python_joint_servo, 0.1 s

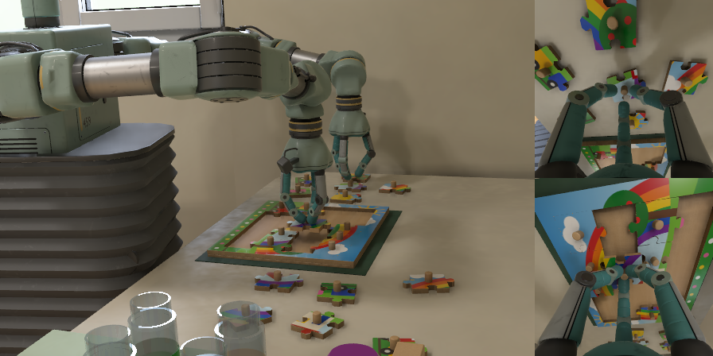R joints 94 10 -104 90 -113 92 101, 492 7 54, -1 0 -100, -65 76 0, 7, tips 0 -10 146, 9 6 147, -12 7 147. L joints 91 50 -103 75 -114 94 9, 562 392 41, 0 0 -100, 98 22 0, 22, tips 0 19 146, 17 -10 147, -17 -9 147. Torso joints 250. Base. Camera 600 -1228 439, -14 96 -24, 99 13 -5
right.servo_j([1.649, 0.181, -1.818, 1.565, -1.964, 1.598, 1.759])
right.gripper.move(0.007)
right.move_thumb(0.000, -0.010, 0.146)
right.move_index(0.009, 0.006, 0.147)
right.move_middle(-0.012, 0.007, 0.147)
left.servo_j([1.597, 0.874, -1.800, 1.317, -1.995, 1.640, 0.164])
left.gripper.move(0.022)
left.move_thumb(0.000, 0.019, 0.146)
left.move_index(0.017, -0.010, 0.147)
left.move_middle(-0.017, -0.009, 0.147)
torso.move(0.250)
base.move(0.000, 0.000, 0.000)

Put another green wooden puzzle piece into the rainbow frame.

right.servo_j([1.649, 0.186, -1.819, 1.564, -1.963, 1.597, 1.753])
right.gripper.move(0.000)
right.move_thumb(0.000, -0.001, 0.142)
right.move_index(-0.002, 0.000, 0.141)
right.move_middle(0.000, 0.000, 0.140)
left.servo_j([1.599, 0.873, -1.799, 1.326, -1.997, 1.642, 0.173])
left.move_middle(-0.017, -0.010, 0.147)
